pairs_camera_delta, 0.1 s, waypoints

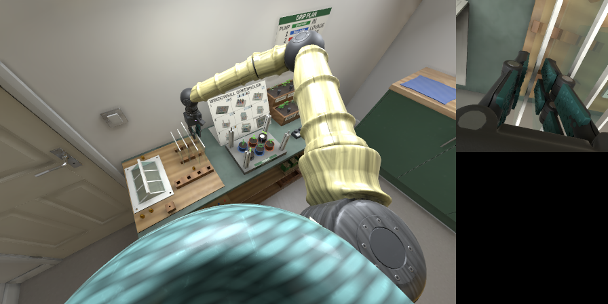R -187 -106 920, -4 63 78, -86 37 -35, 20. Base. Head -25 53. Camera 1666, 0 -60 -80

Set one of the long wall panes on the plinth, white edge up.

position x=+0 y=+9 z=+11 rotation rx=+0.2 ry=-0.1 rz=+0.1 | base forward=+0 left=+0 turn_left=+0.0 | head pan=+0.1 tilt=+0.0
